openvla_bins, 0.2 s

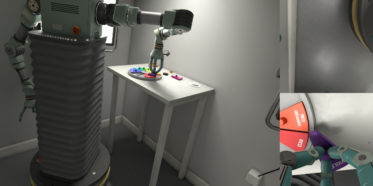R 99 -146 1287, -12 91 39, 3 39 -92, 7, tips 0 -12 145, 10 6 145, -9 5 145. L -821 178 1469, -13 91 39, 98 19 -12, 142, tips 0 82 147, 71 -41 147, -71 -41 147. Base. Camera 1288, 13 -91 -38

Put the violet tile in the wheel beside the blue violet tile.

101 114 152 124 154 139 7 128 128 128 129 128 129 127 128 129 128 128 128 128 128 128 255 128 128 128 128 128 128 128 128 128 128 128 128
